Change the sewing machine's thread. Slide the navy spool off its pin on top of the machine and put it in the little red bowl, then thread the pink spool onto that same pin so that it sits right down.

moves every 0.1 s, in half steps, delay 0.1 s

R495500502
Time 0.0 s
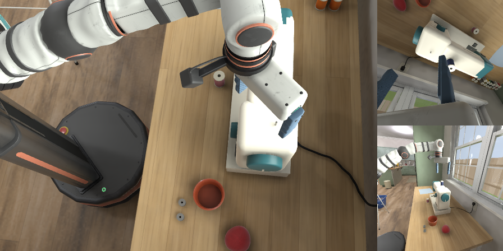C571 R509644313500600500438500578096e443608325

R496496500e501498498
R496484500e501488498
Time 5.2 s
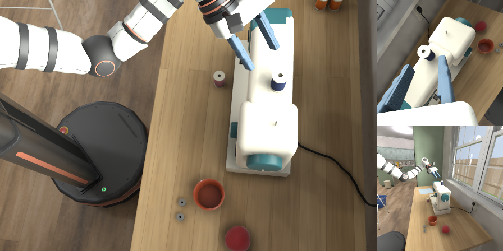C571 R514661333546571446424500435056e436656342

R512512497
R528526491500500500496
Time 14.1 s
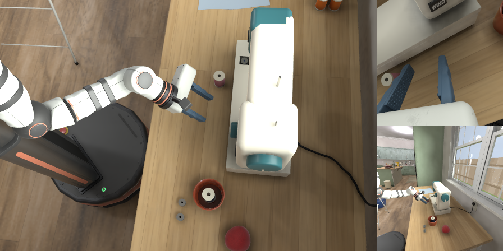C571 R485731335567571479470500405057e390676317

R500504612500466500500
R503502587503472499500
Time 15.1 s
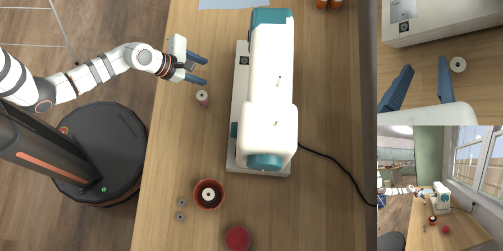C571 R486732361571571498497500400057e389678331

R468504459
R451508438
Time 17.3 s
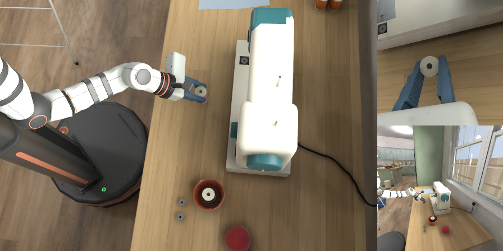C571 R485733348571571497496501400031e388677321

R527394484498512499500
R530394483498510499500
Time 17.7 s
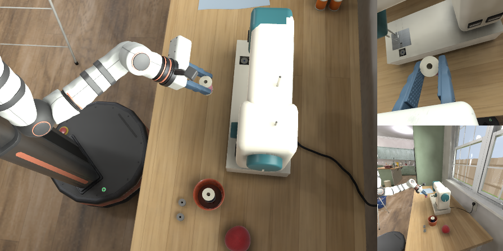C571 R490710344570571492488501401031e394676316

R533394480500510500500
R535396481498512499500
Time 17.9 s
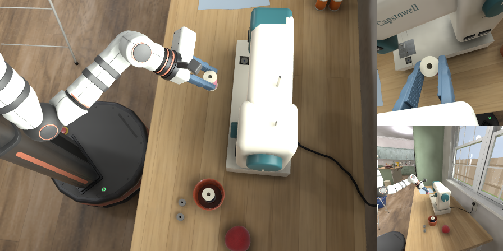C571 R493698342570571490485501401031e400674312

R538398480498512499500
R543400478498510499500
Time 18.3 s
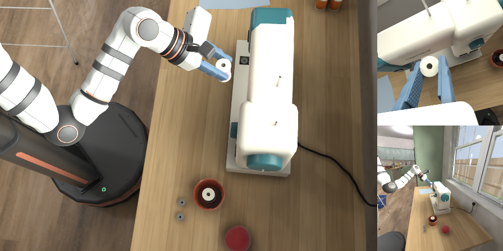C571 R502676337569571484477500403031e417666308

R570432470500508500500
R562452473498506499500
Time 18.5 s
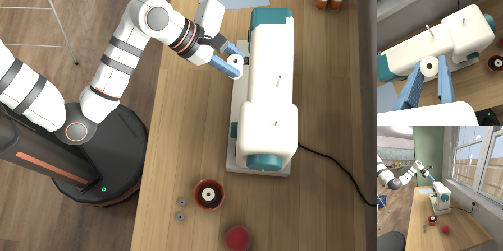C571 R509667334568571481473500404031e425660307

R546470481499504497500
R524484491
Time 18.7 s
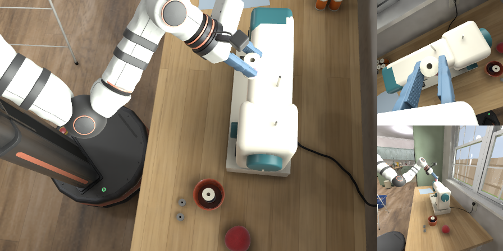C571 R516661330567572479471500404031e431656310

hold
hold
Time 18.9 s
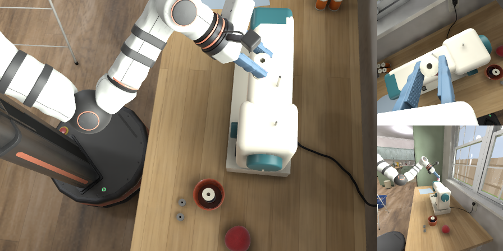C571 R520660329567571479470500405031e433655311

hold
hold
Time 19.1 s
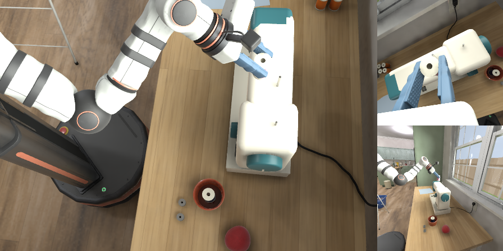C571 R520659329567571479470500405031e433655311

hold
R513500499
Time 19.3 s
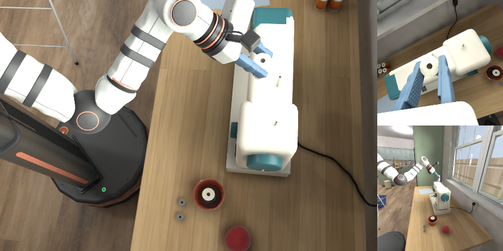C571 R520660329568571479470500405031e433655311

R531498499
R539500500
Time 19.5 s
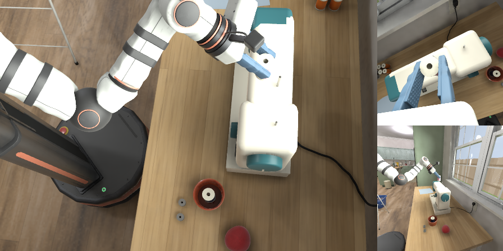C571 R522660328567571479470500405031e433655312

R539504500
R527508499
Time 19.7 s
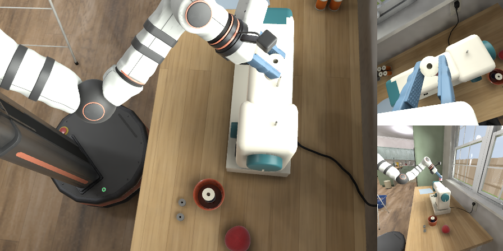C571 R527660328567571479470500405031e435654316

R512514499
R500514500501500498500
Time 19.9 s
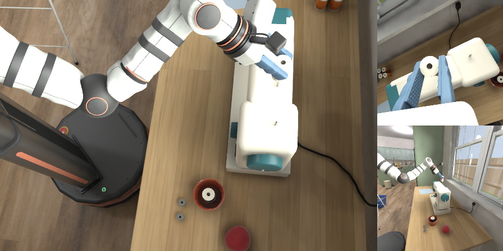C571 R530662328567571479470500405031e437654318

R497516501
R497520501
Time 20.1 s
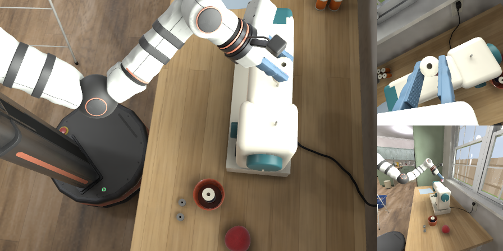C571 R530663328568571479470500405031e436654318

R497526501
R497534501
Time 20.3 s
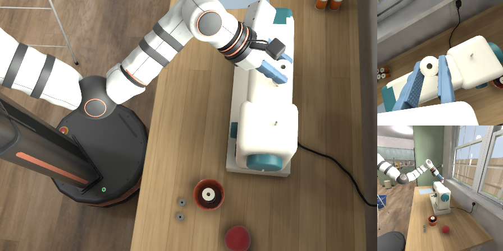C571 R530666328568571479470500405031e435655318

R497540501
R496534500
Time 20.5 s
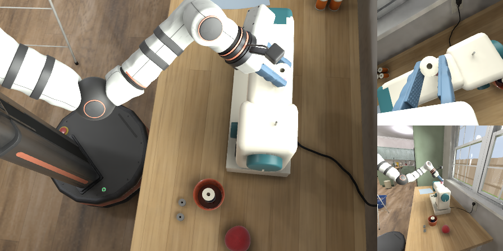C571 R530670328567571479470500405031e434656318

R496522500500500500519
hold
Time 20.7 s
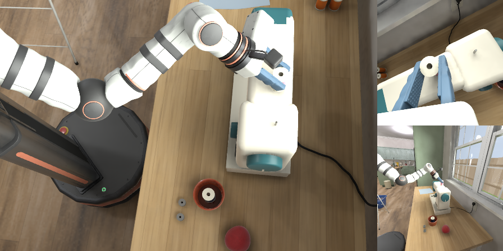C571 R530674328567571479470500405031e433658318

R497502501
hold
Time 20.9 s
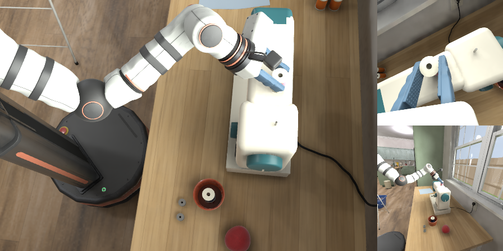C571 R530675328567571479470500405042e433658318

hold
hold
hold
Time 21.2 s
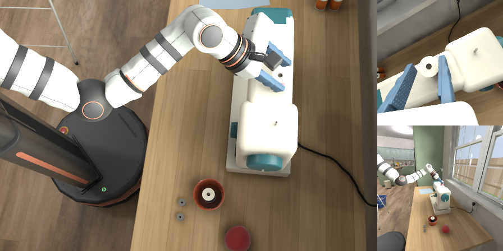C571 R530675328567571479470500405051e433658318

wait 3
R496498500
hold
hold
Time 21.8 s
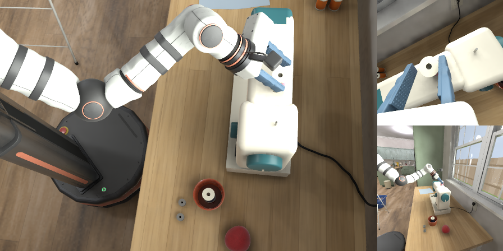C571 R530675328567571479470500405051e432658318

hold
R487486499500500500514
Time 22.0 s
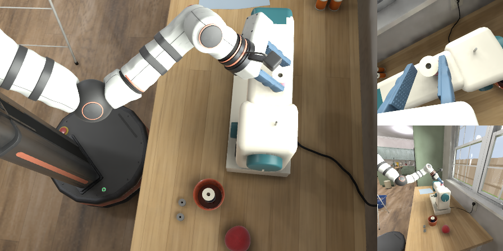C571 R529675328567571479470500405051e432658318

R476472496500500500530
R462454496
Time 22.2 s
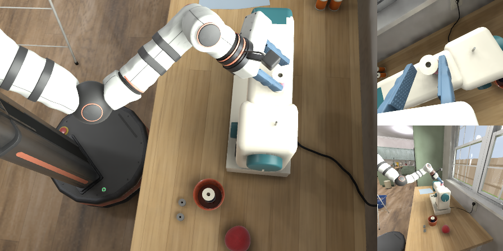C571 R528673328567571479470500405059e432658317

R453442503500500500526
R451436506
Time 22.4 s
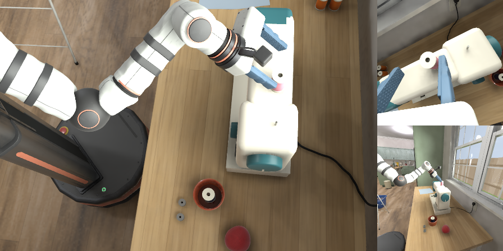C571 R524668327568571479470500405085e432657312

R453440507
R463452505
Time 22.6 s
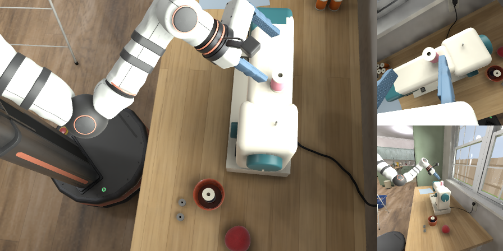C571 R518661328568570479470500405096e431655309

R474468504
R486482502
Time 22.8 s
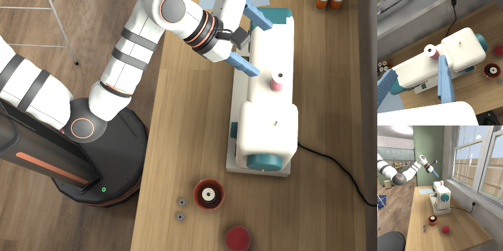C571 R515656328568571479470500405096e432653306

hold
hold
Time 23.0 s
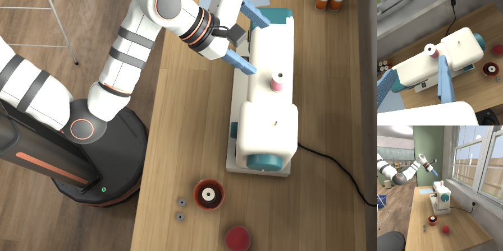C571 R514655329567571479470500405096e432652305

hold
hold
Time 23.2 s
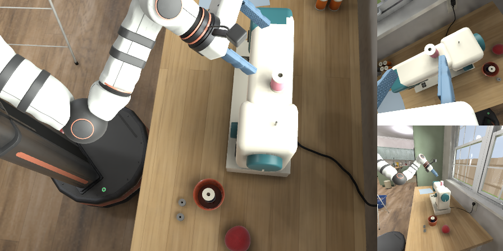C571 R514655329567571479470500405096e432652305

hold
hold
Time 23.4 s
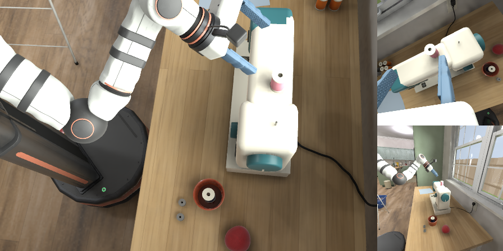C571 R514655329567571479470500405096e432652305

hold
hold
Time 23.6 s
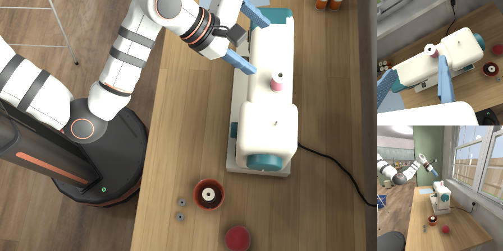C571 R514655329567571479470500405096e432652305

hold
hold
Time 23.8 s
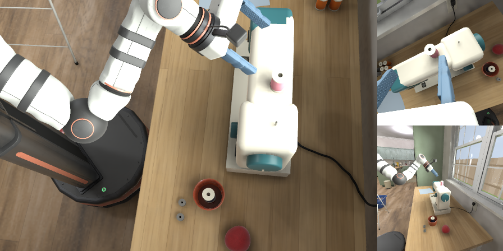C571 R514655329567571479470500405096e432652305

done
